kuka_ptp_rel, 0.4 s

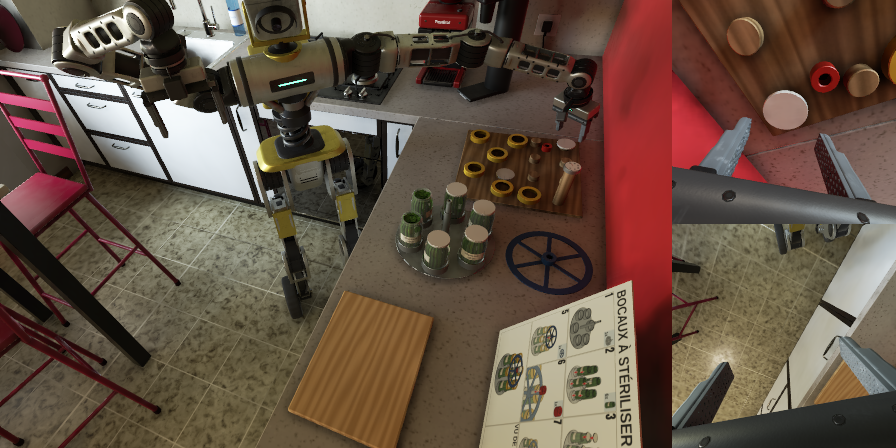R joints 157 49 -119 103 -45 106 -131, 330 -239 1298, 0 0 -100, 0 100 0, 110. L joints 71 80 -84 34 85 -73 -118, 284 784 960, -7 25 -97, -96 -27 0, 67. Torso joints 474. Base. Camera 1106 -112 1725, -68 12 -73, 27 96 -10

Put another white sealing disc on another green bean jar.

R: PTP_REL {A1 -0.06, A2 -0.13, A3 0.01, A4 -0.08, A5 0.02, A6 -0.03, A7 0.00}
L: PTP_REL {A1 -2.96, A2 -1.75, A3 -0.16, A4 -2.64, A5 2.41, A6 2.34, A7 -0.84}
